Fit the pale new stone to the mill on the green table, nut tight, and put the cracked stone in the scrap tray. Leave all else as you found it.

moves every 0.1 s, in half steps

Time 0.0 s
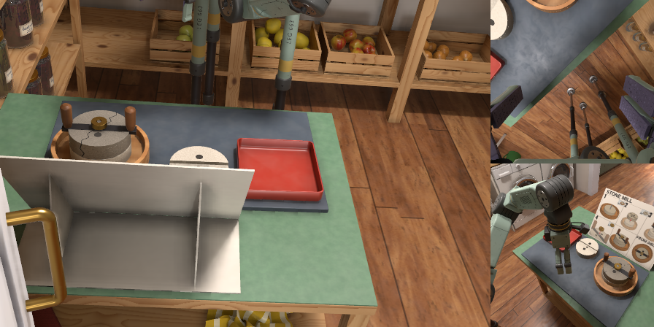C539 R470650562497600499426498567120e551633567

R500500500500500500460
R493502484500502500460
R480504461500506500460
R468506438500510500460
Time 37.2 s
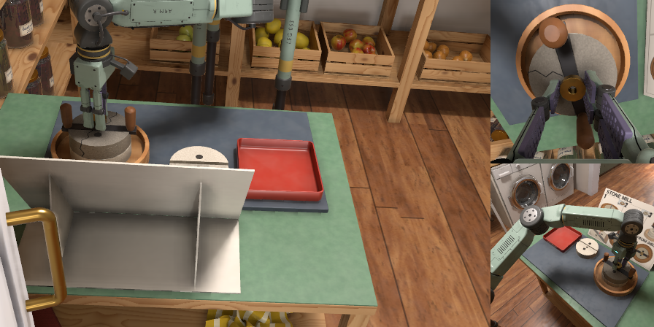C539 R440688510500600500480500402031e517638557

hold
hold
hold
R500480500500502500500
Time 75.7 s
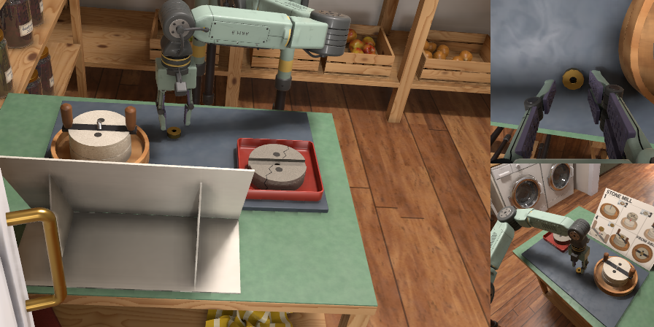C539 R479703534500600500403500477044e563656564

R500512500500512500500
R500524500500522500500
R498528499500518500500
R500526500499510502500
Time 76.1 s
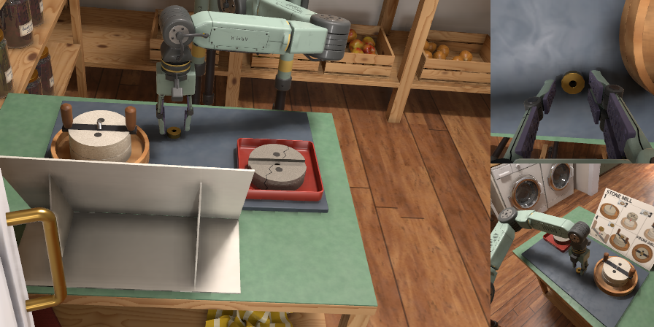C539 R479707534500600500401500488044e563659563

R500524500
R501520498500502500500
R500512500
hold
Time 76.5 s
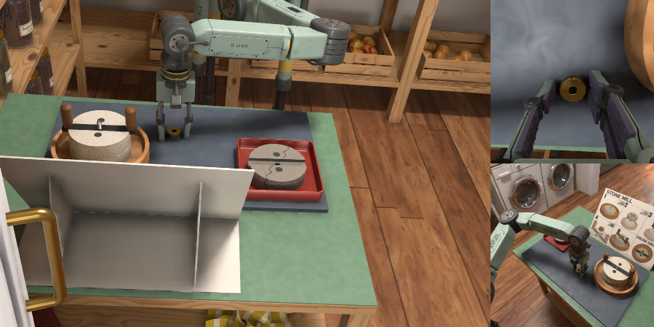C539 R479712534500600500400500491044e564661563

hold
R500500500500500500476
hold
hold
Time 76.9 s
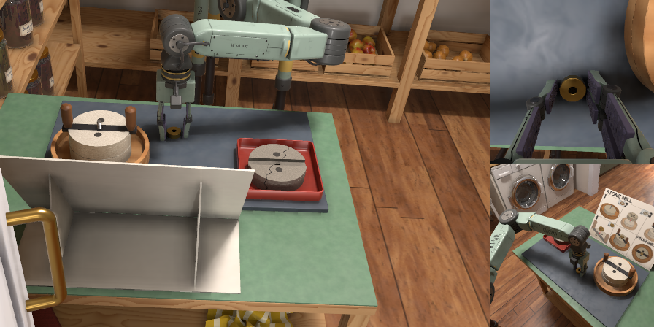C539 R479712534500600500400500491036e564661563

hold
hold
hold
hold
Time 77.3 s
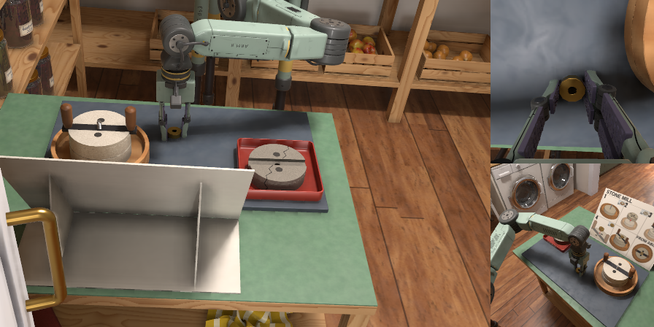C539 R479712534500600500400500491032e564661563

hold
hold
hold
R500474500
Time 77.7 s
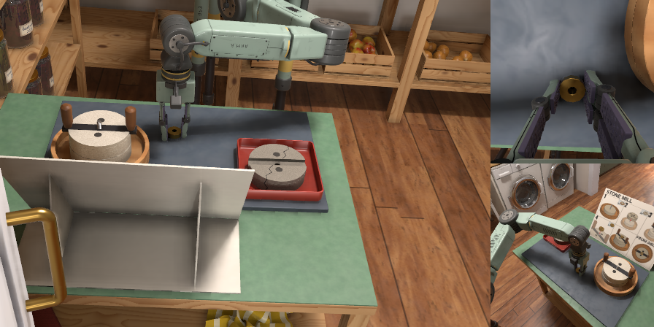C539 R479711534500600500400500491030e564661563

R500446500
R500420500
R498406499e486426513
R488402493e476424510
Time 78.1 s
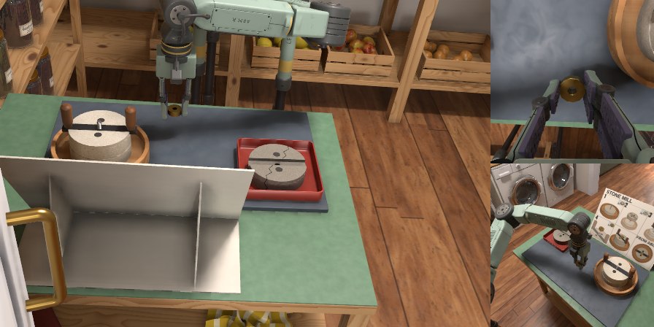C539 R478693534500600500400500491030e562651565

R477404485500502500500e462442499
R458418472
R442438461
R428460453500502500500
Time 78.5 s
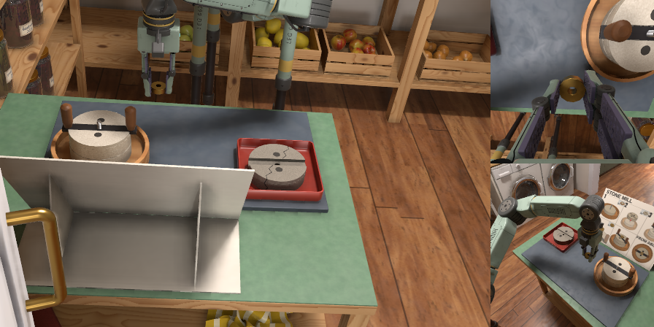C539 R468676527500600501400500492030e550640563

R417478447
R417492444
R417502444496502500500
R417518447
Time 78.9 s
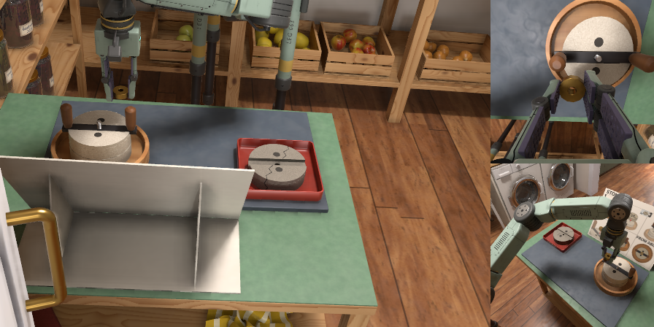C539 R449675515500600501400500493030e528639557

R430536454
R456546468
R479546484
R496528495
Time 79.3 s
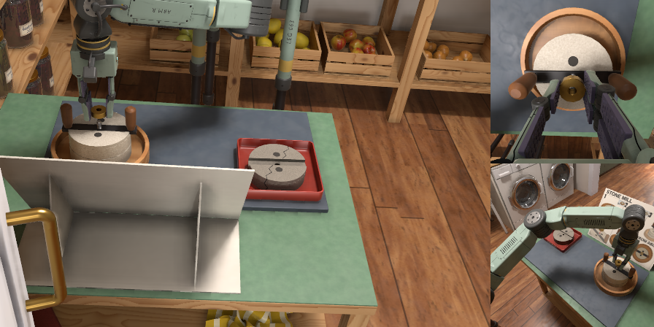C539 R441684510500600500400500493030e516643554

R500510500
R500502500500502500500
hold
hold
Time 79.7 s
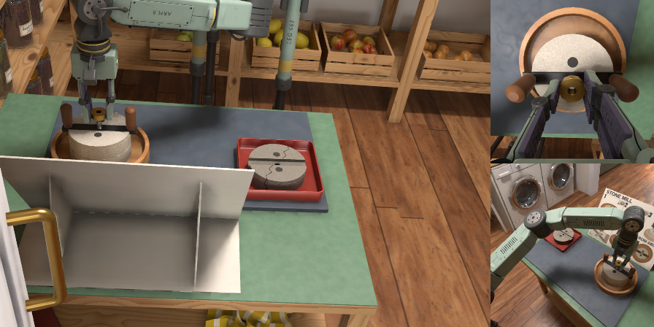C539 R441684510500600500400500494030e517644554

R500504500
R499510497
R499512497
R498510499
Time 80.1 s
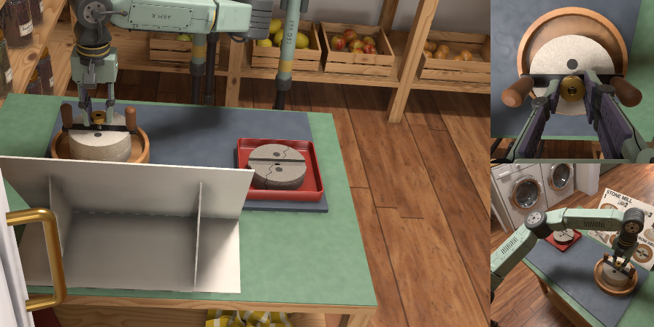C539 R441686509500600500400500494030e517645554

R500510500
R500510500
R500510500
R500508500
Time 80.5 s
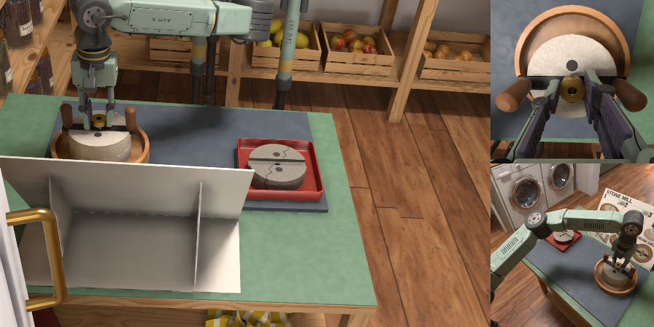C539 R440689509500600500400500494030e517646553

hold
hold
R501502498500544500500
R500502500500590500500
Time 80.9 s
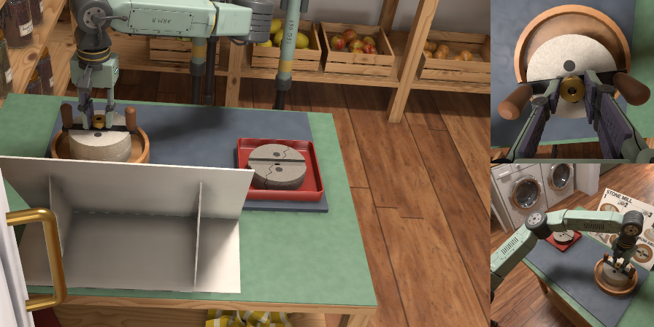C539 R440689509500600500402500517030e517647553

R500502500500606500500
R498502499502608501500
R500500500500608500500
R500500500500606500500
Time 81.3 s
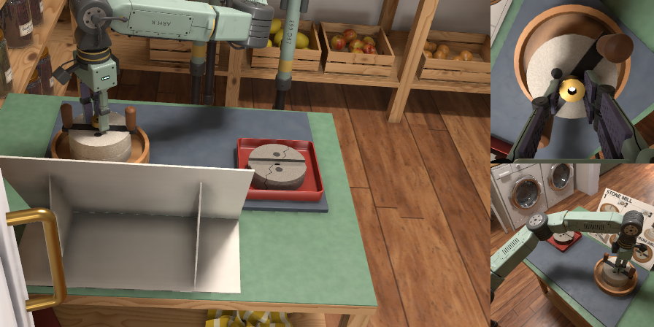C539 R440689509500600500445500584030e517649552

R500500500500608500500
R500500500500608500500
R500500500500608500500
R500500500500608500500e502498501
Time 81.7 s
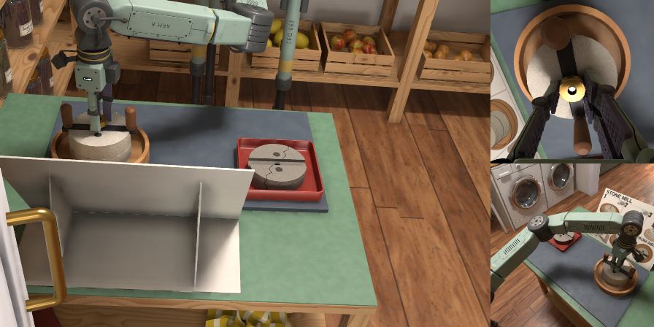C539 R440689510500600500524500597030e517651552

R500500500500608500500
R500500500500608500500
R500500500500608500500
R500500500500606500500
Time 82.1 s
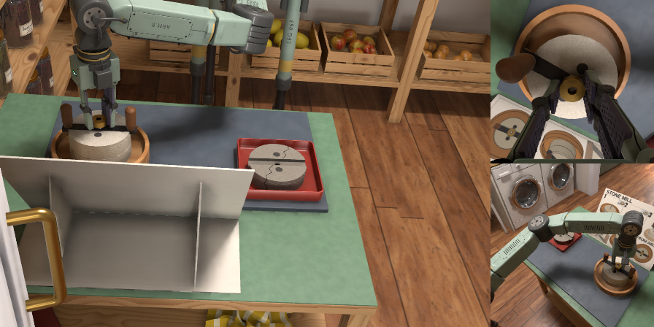C539 R440689510500600500588500548030e517652552

R500500500500606500500e502500501
R502500501500606500500e503484504
R502500501500608500500
R502500501500606500500
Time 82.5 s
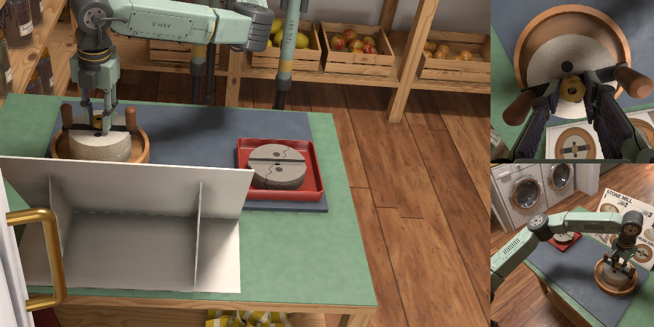C539 R441689510500600500595500470030e517651552

R500500500500608500500
R500500500500602500500
R502500501500560500500
R502500501500520500500
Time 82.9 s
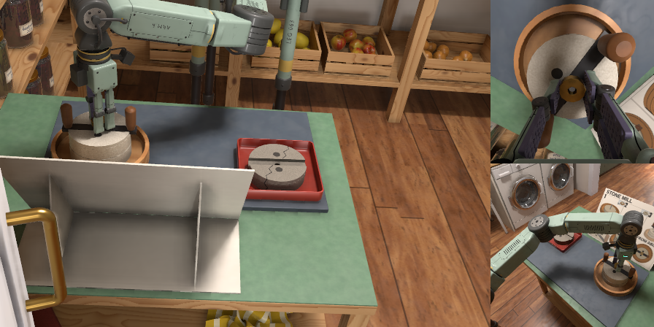C539 R441689510500600500562500422030e517652551

hold
hold
R500500500500500500515
R500500500500500500511
hold
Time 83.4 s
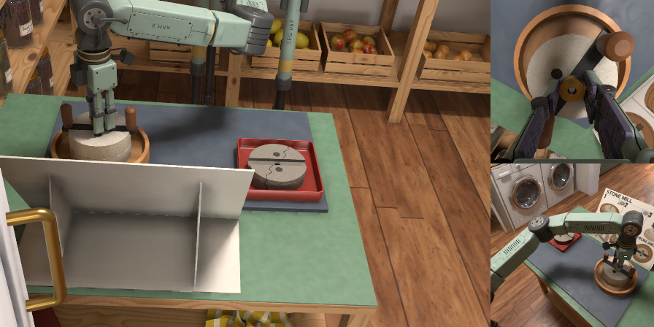C539 R441689510500600500562500421035e517652551

hold
hold
hold
R500500500500476500500
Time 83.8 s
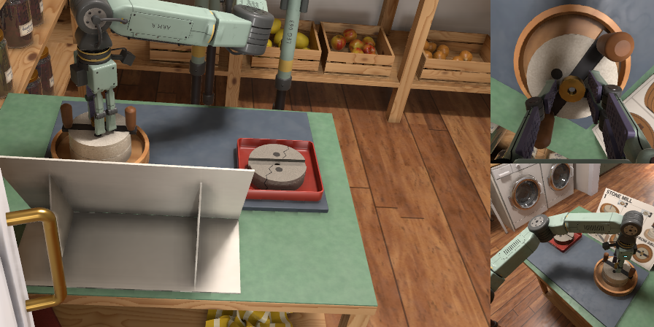C539 R441689510500600500564500423042e517652551

R500500500500432500500
R500500500500402500500
R500500500500394500500
R500500500500390500500
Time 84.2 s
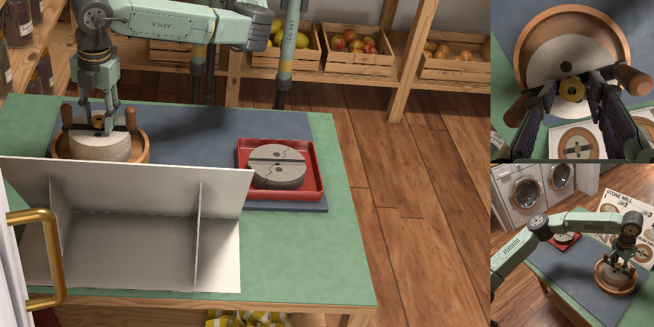C539 R441689510500600500599500485042e517651552

R499500502500392500500
R499500502500394500500
R500500500500392500500
R499500497500392500500
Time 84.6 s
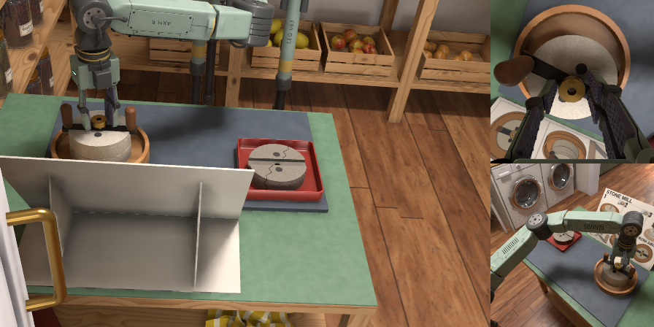C539 R441689510500600500578500562042e517648553

R499500497500392500500
R500500500500392500500
R500500500500392500500
R500500500500392500500
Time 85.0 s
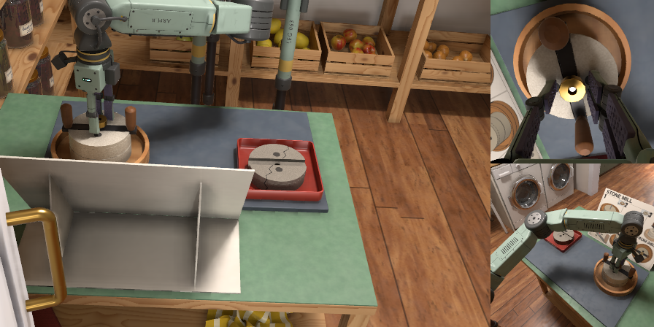C539 R440689509500600500507500600042e517646554

R498498499499396502500
R500500500500394500500
R502500501500392500500e500478509
R500500500500390500500
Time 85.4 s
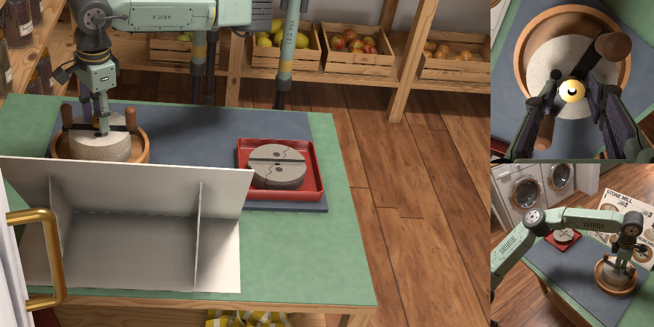C539 R440689509500600500432500574042e517642555

R501498498500392500500
R501500498500392500500e501492503
R500500500500392500500e503502499
R500500500500392500500
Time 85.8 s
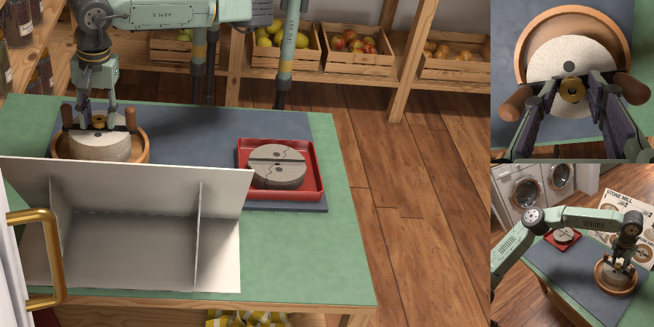C539 R440689509500600500400500500042e517640556

R502500501500394500500e502498501
R502500501500394500500e504506497
R500500500500392500500
R500500500500392500500
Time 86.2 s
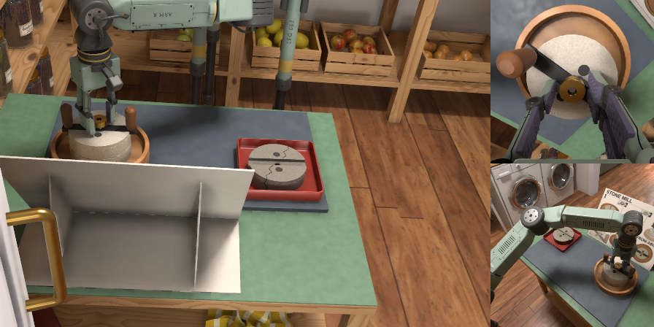C539 R441689509500600500432500427042e517639556

R500500500500390500500e501504498
R502500501500392500500
R502502501500392500500
R499498502500416500500
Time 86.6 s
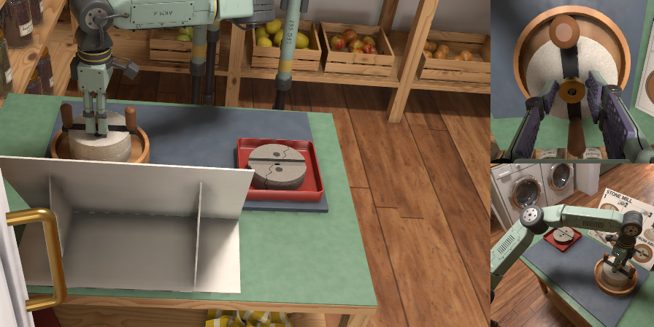C539 R441689510500600500505500400042e518638557

R500498500500460500500
hold
R500500500
hold
R500500500500500500478
hold
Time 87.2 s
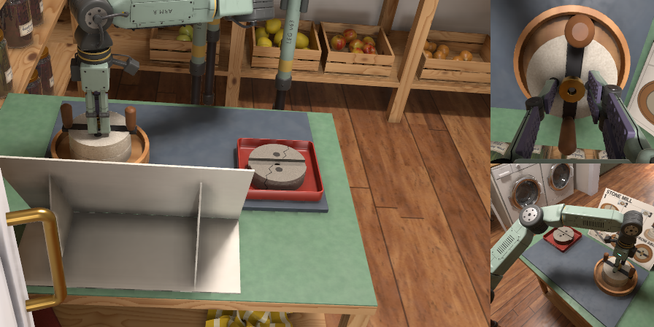C539 R441689509500600500515500401041e517637557

hold
hold
hold
hold
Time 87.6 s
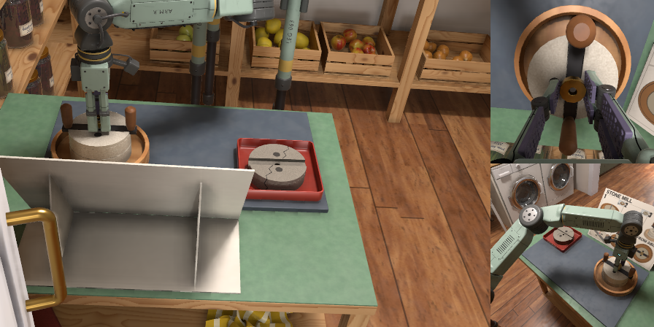C539 R441689510500600500515500401031e517637557

hold
hold
R499500497500526500500
R499500497500568500500
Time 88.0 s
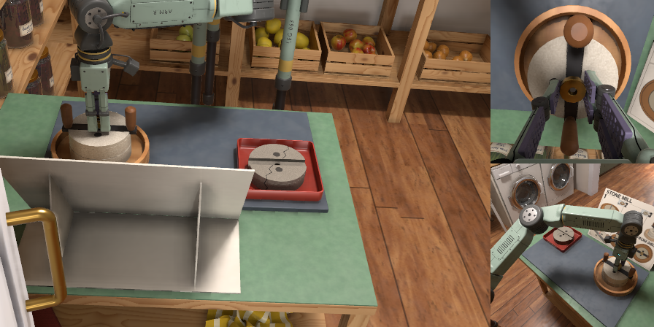C539 R441689510500600500507500400031e517637557

R499500497500596500500
R499500497500608500500
R499500497499608502500
R498500499499608502500
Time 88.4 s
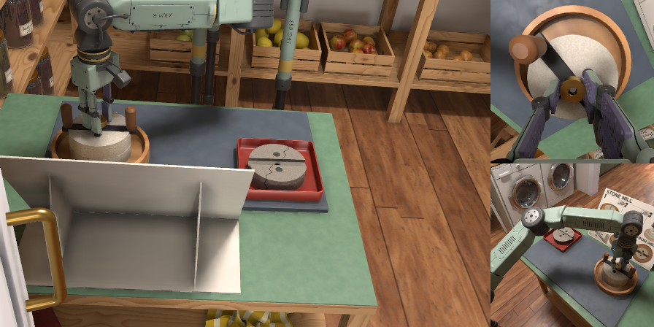C539 R441689509500600500436500423031e518641555

R498500499500610500500
R498500499500608500500
R498500499500608500500
R497500501500606500500
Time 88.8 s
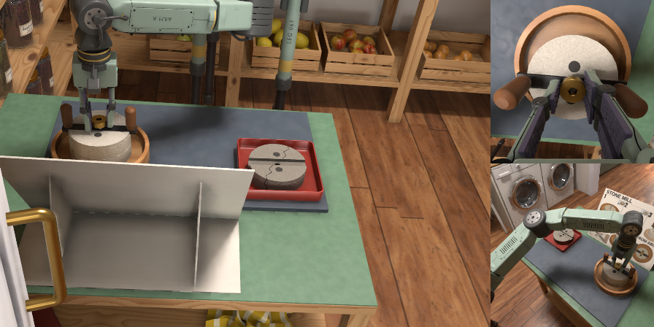C539 R441689509500600500400500496031e518644554

R497500501500606500500
R499500502502608501500
R499500502500606500500
R499500502500606500500
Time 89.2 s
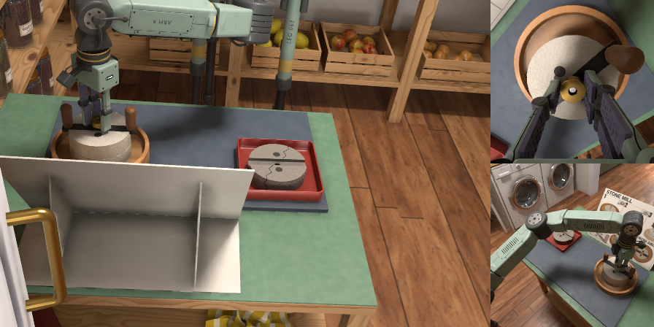C539 R440689509500600500429500570031e518647553

R499500502500606500500
R501500503501608498500
R501500503501606498500
R501500503500606500500
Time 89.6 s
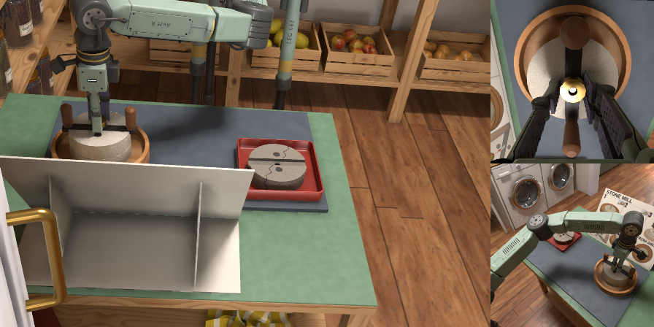C539 R440689509500600500502500600031e517650552

R501500503500608500500
R502500501500606500500
R502500501500606500500e502496501
R502500501500606500500
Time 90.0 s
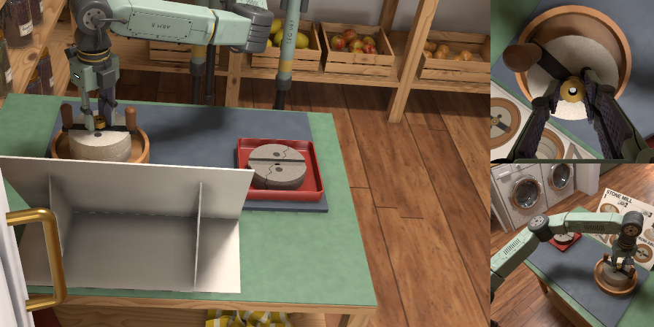C539 R440689510500600500574500567031e517651552

R502500501500608500500
R503500499500608500500
R503500499500606500500
R503500499498606499500
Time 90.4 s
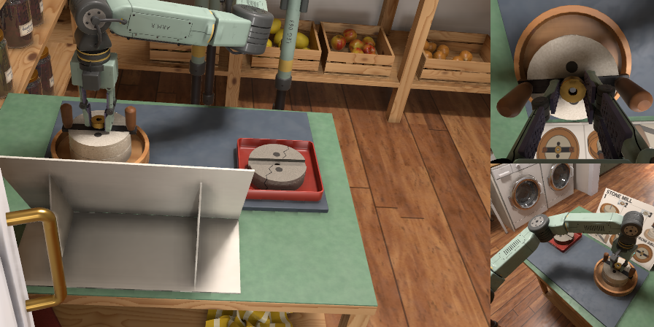C539 R440689510500600501599500490031e517652552

R503500499498604499500
R501500498500606500500
R501500498500584500500
R501500498500540500500
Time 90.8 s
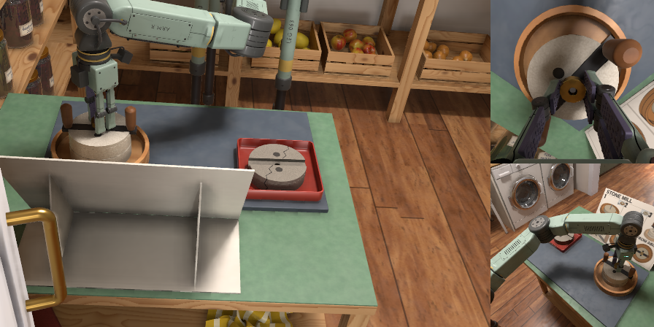C539 R441689510500600500567500425031e517654551

hold
hold
R501500498500498500515
R501500498500498500511
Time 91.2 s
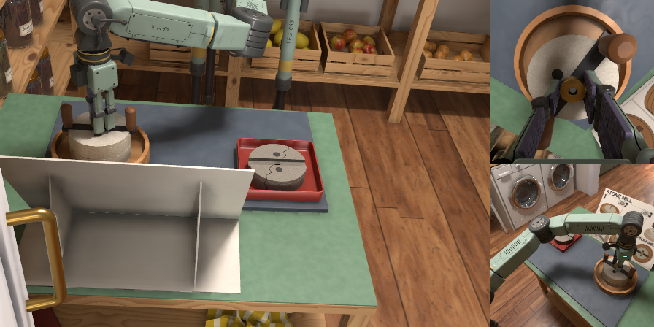C539 R441689510500600500563500423032e517654551

hold
hold
R500500500500494500500
R500500500500456500500
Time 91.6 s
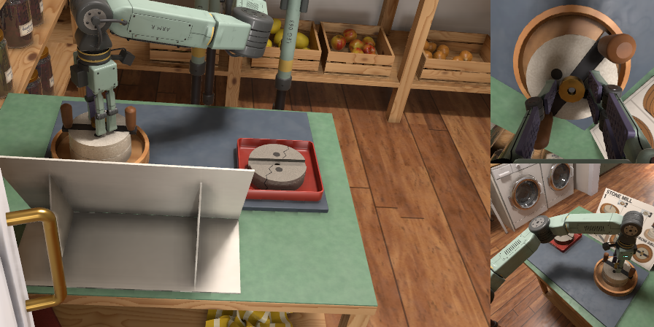C539 R441689510500600500565500424042e517654551

R499500502500414500500e507472508
R499500502500394500500
R500498500500390500500
R498500499500392500500
